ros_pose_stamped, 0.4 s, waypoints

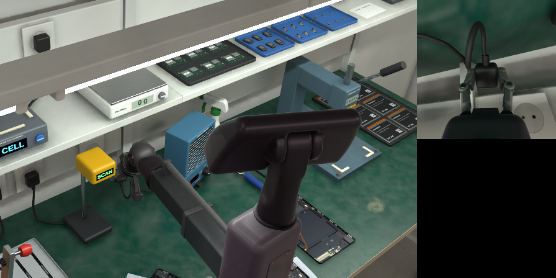R 175 897 70, 5 58 -81, -97 22 10, 35. Camera -630 -229 1260, 58 56 -60, 74 -66 10
pose: {position: {x: 0.1753, y: 0.8966, z: 0.0698}, orientation: {x: -0.583, y: 0.753, z: 0.226, w: 0.206}}
gripper: {position: 0.0351}

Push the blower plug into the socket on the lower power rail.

pose: {position: {x: 0.1549, y: 0.8892, z: 0.1342}, orientation: {x: -0.565, y: 0.650, z: 0.365, w: 0.354}}
gripper: {position: 0.0000}
